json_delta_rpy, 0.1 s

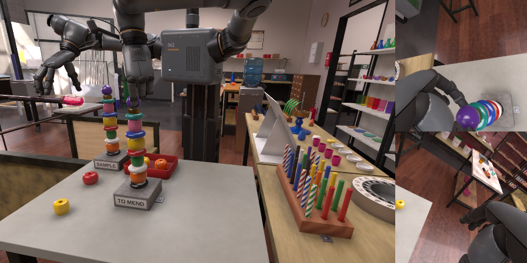R 551 -250 309, 0 0 -100, 100 0 0, 96, tips 17 -13 122, 29 106 123, 6 107 125, -18 107 121. L 583 108 309, -31 -27 -91, -55 -73 40, 18, tips 19 -22 124, 25 -68 124, 6 -45 63, -14 -43 57. Camera 1006 491 401, -86 -40 -31, -43 90 3

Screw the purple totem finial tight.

{"left": {"position": {"x": 0.9, "y": -0.1, "z": 0.0}, "rotation": {"roll": 0.0, "pitch": -0.2, "yaw": -6.7}, "grip": 0.03}}
